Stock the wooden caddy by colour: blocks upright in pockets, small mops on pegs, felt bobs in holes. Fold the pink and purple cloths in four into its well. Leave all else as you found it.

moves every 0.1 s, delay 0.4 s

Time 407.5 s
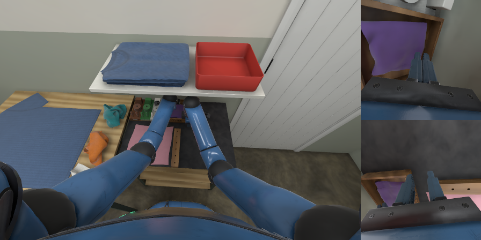C554 R512679375501598520496520402030e538638289 L486680414502581558503441581005e464630304 E503554

L486492482
L487492483499500501500
L490494485499500501500
L493496490499500500500
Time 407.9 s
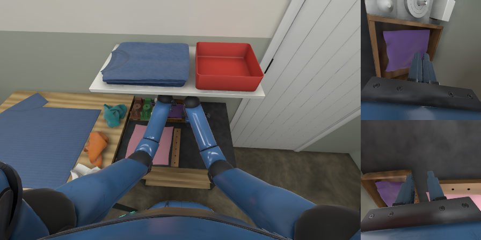C554 R512679375501598520496520402030e538638289 L481675406502582557503443582005e460636297 E503554

L496498495
hold
hold
hold
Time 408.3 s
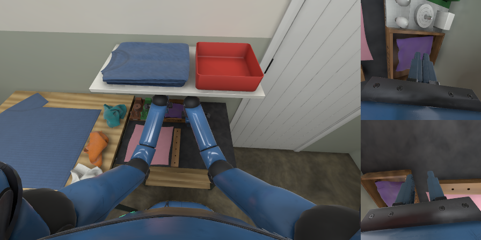C554 R512679375501598520496520402030e538638289 L476672399502583555503445583005e458640291 E503554

R497500500499500500500 L496499496498500500504
R493500500 L492499491495500500506
R488500500498500500500 L488500486493500500500
R485501501497500500500 L484500481491500501506
R482500501497500501500 L480500478489500501500
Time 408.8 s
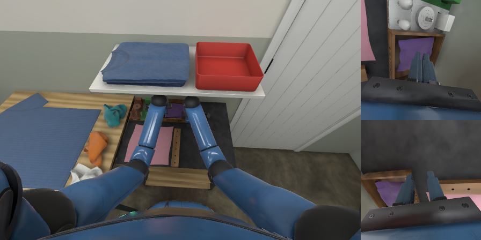C554 R512679375501598520496520402030e538638289 L476672399502583555503445583005e457641290 E503554

R481501500497500501500 L478501477488500501504
R481501501497500500500 L475503479488500500500
R480502501496500500500 L473505481487500500503
R480502501496500501500 L472506486488500501500
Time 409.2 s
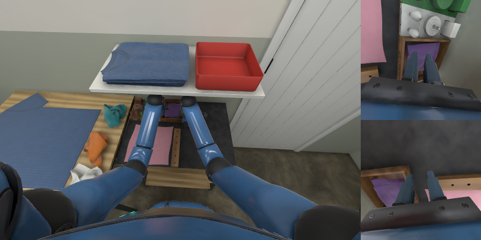C554 R508680375501599517496517402030e536636292 L471672393502588547503453588016e455641290 E503554

R480502502496500502500 L471508491490500501500
R481503502496500502500 L471510494491500501500
R481504502496500503500 L471510495491500501505
R481505502496500503500 L471510496491500500500
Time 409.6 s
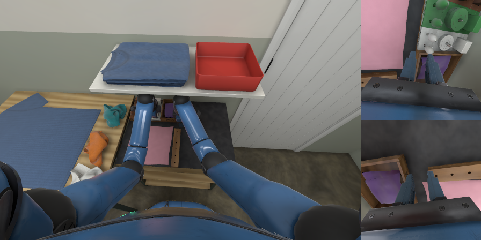C554 R499680375501599512496512401030e531631296 L460673383502595530503470595023e451641290 E503554

R481505502496500503500 L471511497491500500500
R483508502497499503500 L473514498491500501500
R486512502497499503500 L476517500492500501500
R491514501497500503500 L483520501494500501500
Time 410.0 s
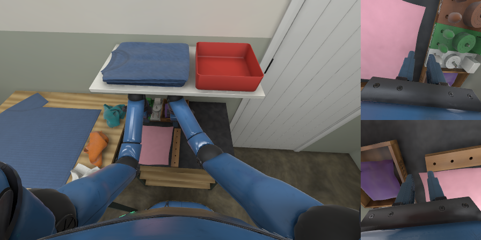C554 R491682376498600505496505400030e527626301 L447677380500599516504484599028e447640293 E503554

R495514500 L489520502496500501500
R497511500499500502500 L493517502497500500500
R498508500 L496512502
L498506501
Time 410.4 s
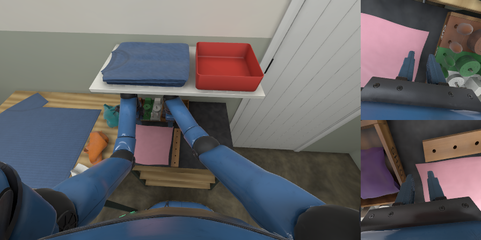C554 R483686377494600500496499400030e523618306 L436684379500600502504498600028e443636299 E503554

R500501499
hold
hold
R500503500 L500503500
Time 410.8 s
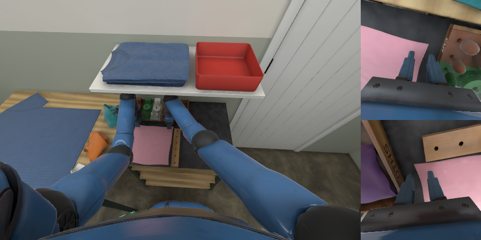C554 R481691377491600497496497400030e522614309 L432691380500600497504503600028e441633302 E503554

R500506500 L500506500
R500507500 L500507500
R500506500 L501506500
R500504500 L501504500
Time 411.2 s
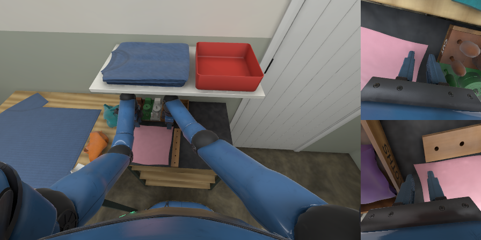C554 R481692377491600498496497400030e522615309 L432692380500600497504503600028e441633302 E503554

R500503500 L500503500
R500503500 L500503500
R500502500 L500502500
R500502500 L500502500
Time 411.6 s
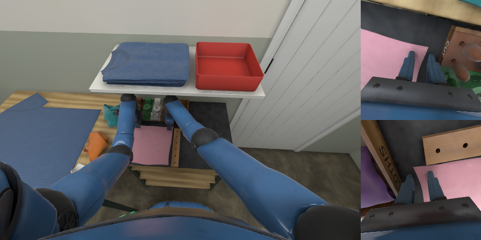C554 R481695377491600497496497400030e521613310 L432695380500600497504503600028e441633302 E503554

R500502500 L500502500
hold
hold
R500501500500500500496 L500501500500500500497
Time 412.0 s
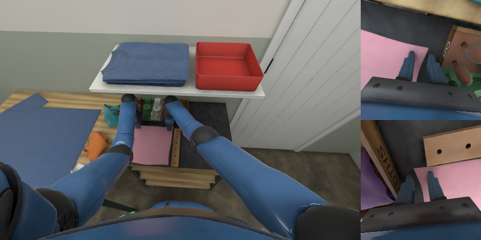C554 R481696377491600497496497400030e521611311 L432696380500600497504503600028e441633303 E503554

L500501499
R500501499500500500492 L500501499500500500494
R500501498 L500501499
R500501498500500500493 L500501499500500500494
R500502499 L500501498
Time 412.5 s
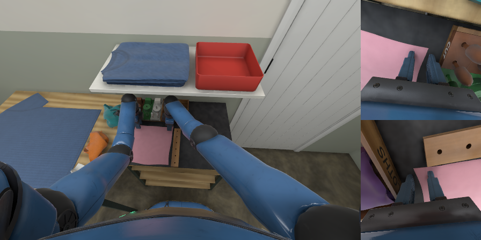C554 R483696378491600498495497400030e520610312 L433696382500600497506503600028e441633304 E503554

R500502498500500500495 L500501498500500500496
R500502497 L500501497
R500502497 L500501497
R500502496 L500501497
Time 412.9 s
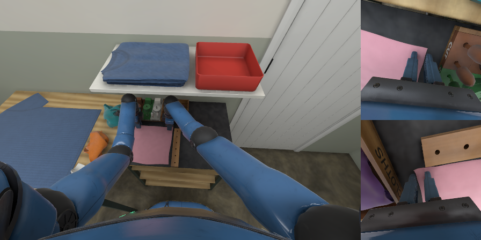C554 R483696378491600497495497400019e521611311 L433696382500600497506503600017e441633304 E503554

L499501497
hold
hold
L500501499
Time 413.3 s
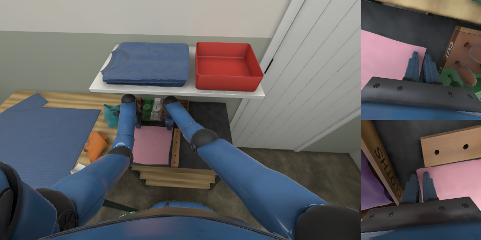C554 R481696376491600498496497400014e521614309 L432696379500600498504502600014e441634301 E503554

hold
R500502498499500500496 L500501499499500500495
R500502497
R500502497500501500496 L500501498
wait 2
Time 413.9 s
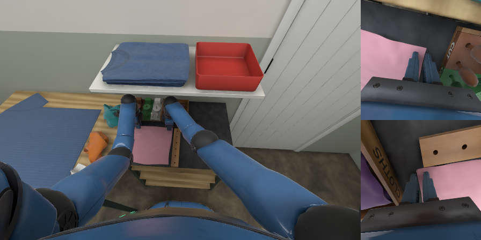C554 R481696376491600498496497400014e521614309 L432696379500600497504503600014e441635301 E503554

L500501499500500500500
R501502498499500500495
R500502498499500500495 L500501498
R500502498
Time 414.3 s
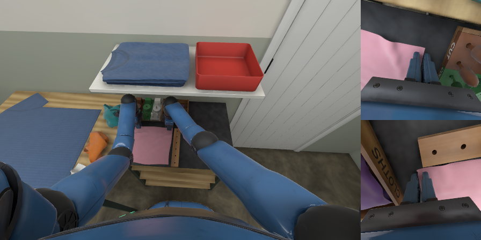C554 R481696375491600498496498400011e522615308 L432696378500600497504503600009e441635301 E503554

R500502497 L499501498
hold
L500501498
hold
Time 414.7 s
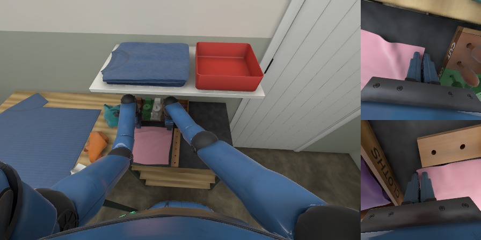C554 R481696375491600498496497400009e521615308 L432696378500600497504503600009e441635300 E503554

hold
hold
R501501498
R501500498 L500499499
R500499498
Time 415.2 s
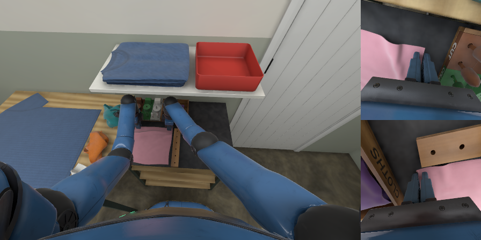C554 R481696375491600498496497400008e522616308 L432696378500600497504503600009e441635300 E503554

R500498499 L500498500500500500495
R500498499 L500497500
R500498500 L500497500
R500498500 L500497500
R500497500
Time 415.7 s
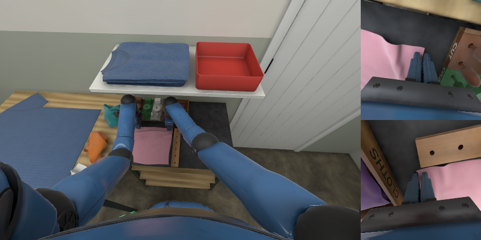C554 R481696374491600497496497400008e522617307 L432696377500600497504503600008e441635300 E503554

R500498500 L500498500
R500497500 L500498500
L500498500
R501498500 L500497500
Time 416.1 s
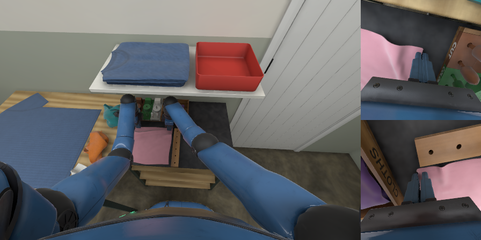C554 R481695374491600497496497400008e522617307 L432695377500600497504503600002e441635300 E503554

R500497500 L500497500
L500498500
hold
L500499500
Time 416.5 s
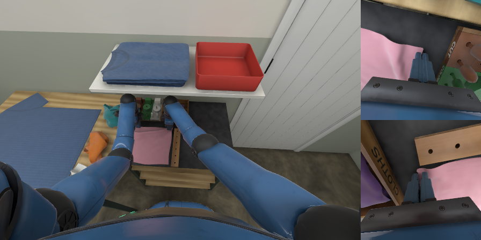C554 R481694374491600497496497400008e522618307 L432694377500600497504503600002e441635300 E503554

hold
hold
R500497498501500500500 L500498498
R500495497 L500496497501500500500
R500494495502500499500 L499494495503500500500
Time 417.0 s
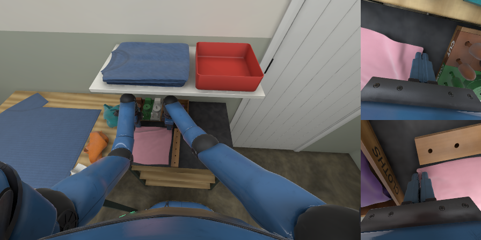C554 R481694374491600497496497400008e522618306 L432693377500600497504503600002e441635300 E503554

R499492494503500499500 L499492494503500500500
R499492492503500498500 L500491493503500500500
R499491492504500498500 L500490492504500500500
R499491492505500499500 L499491492504500500500
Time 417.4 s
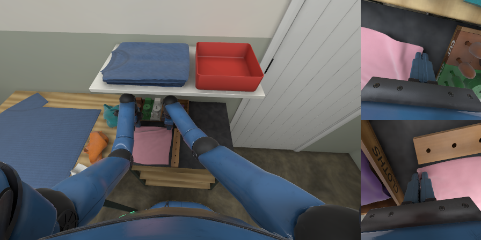C554 R481692373491600498496498400008e523620305 L432692377500600498504502600002e441636299 E503554

R500491492505500499500 L499491491505500500500
R499491491505500498500 L500491491505500500500
R499491491505500498500 L500491491505500500500
R499491491505500499500 L499491491505500499500
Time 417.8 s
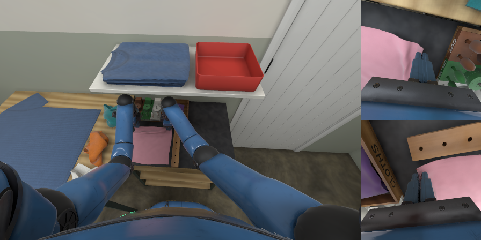C554 R481688370493600506496505400008e524628297 L431688373500600505504495600002e442640292 E503554

R499492491505500499500 L499491491505500499500
R499492491505500499500 L499491492506500500500
R499491491505500499500 L499492491506500500500
R499491491505500498500 L499492491505500500500
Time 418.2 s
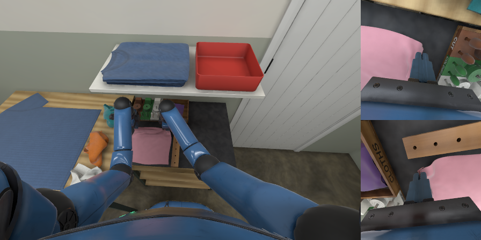C554 R480684366495599513496513401003e525633291 L431684369501599513504487599002e442644285 E503554

R499491491505500498500 L499491491505500500500
R499492491505500499500 L500491491505500500500
R500492491506501499500 L500492491506500500500
R500492491506501498500 L499492491506500500500
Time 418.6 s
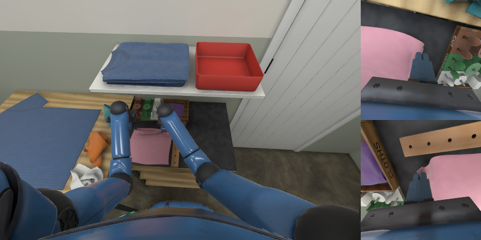C554 R480681363496598520496520402003e526636286 L431681366501598521504479598002e442646279 E503554

R499491491506500498500 L499491491505500499500
R499491491505500499500 L499491491506500499500
R499492491505500499500 L499492491506500500500
R499492490506500499500 L499493490505500500500
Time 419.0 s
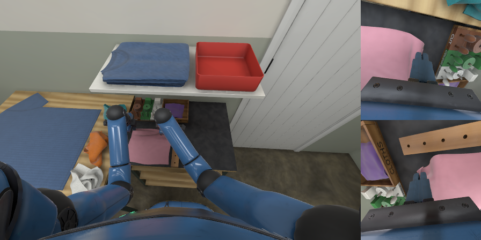C554 R480677359499596529496529404003e527639280 L431677362501596529504471596002e443649272 E503554

R500493489506501499500 L499493490505500500500
R500495489505501499500 L499494489505500500500
R499496489504500499500 L499496488505500500500
R499497488504500499500 L499497488505500500500
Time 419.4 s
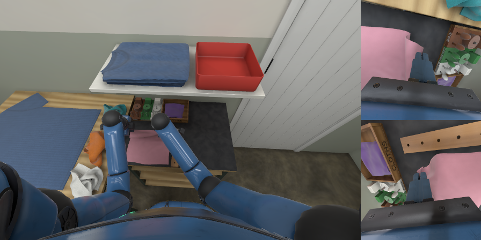C554 R479673355500593537497537407003e528642275 L430673358501593537504463593002e444650265 E503554

R499498488504500500500 L499498489504500499500
R499498489504500500500 L500498489504500499500
R499498490503500500500 L500498490503500500500
R500499492502500499500 L499499492502500500500
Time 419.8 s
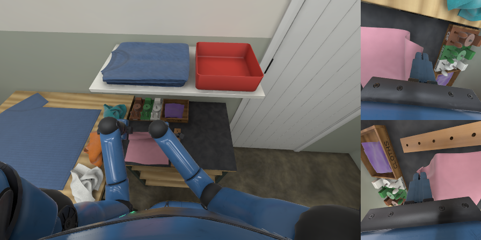C554 R479671349502590544496544410003e530645269 L430671352501589545504455589002e445652255 E503554

R500500495502500499500 L499500495502500500500
R500500497501500500500 L500500498
R500500499
hold
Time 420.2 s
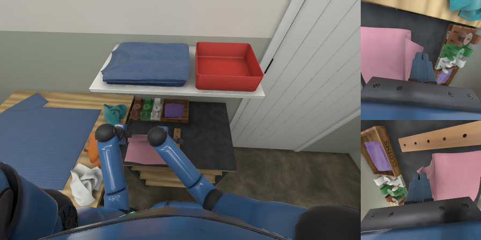C554 R479670345502587549497549413003e532647265 L430670348502587549503451587002e447652249 E503554

hold
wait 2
R500501498 L500501498
R500502497500500501500 L500502496500500501500
R500504495500499501500 L499504494
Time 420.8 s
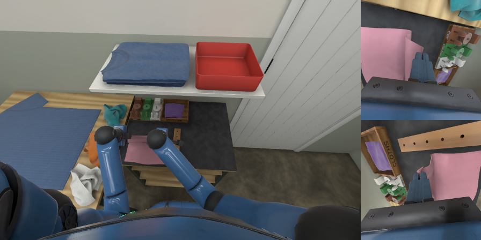C554 R479670344502587549497549413003e532647264 L430670348502587550503450587002e447652248 E503554

R500505494501499502500 L499505493501499501500
R499506493501499502500 L499506492501499501500
R499507491500499502500 L500506491500499502500
R499506491500499502500 L499506492
R500507492500499502500 L499507491500499501500
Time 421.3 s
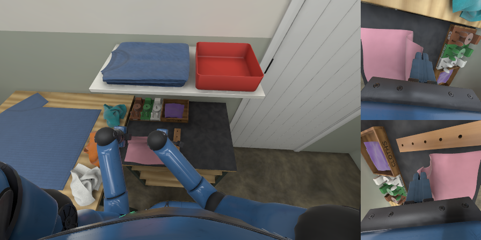C554 R479672342501587550497550413003e534648262 L430672346501587550504450587002e448652245 E503554

R500507492500499502500 L499507491500499501500
R499507492500498502500 L500507491500499502500
R499507492500498502500 L500507491501499502500
R500507492500499502500 L499507491
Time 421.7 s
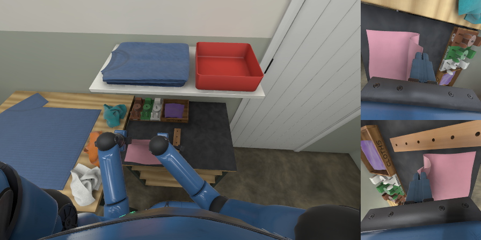C554 R478674339497587550496550413003e536649260 L429674342499587550504450587002e449652241 E503554

R500507492500499502500 L499507492500499501500
R499507492 L499507492500499502500
R499507492501499501500 L499507491
R500508492501499502500 L499508491500499501500
